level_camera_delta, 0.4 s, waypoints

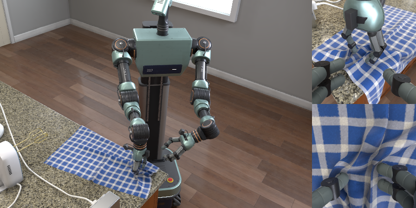R -18 1128 1093, 0 100 2, 34 -2 94, 37, tips 0 -29 145, 12 25 146, -12 25 146. L 104 1037 1121, -85 50 -17, -19 0 98, 50, tips 0 34 145, 12 -33 147, -12 -33 147. Camera 2061, 3 56 83, 100 -6 0

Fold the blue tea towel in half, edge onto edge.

R495500490499503500501t500499500i500499500m500500501 L500500500499501500501t500500500i500500500m500500500
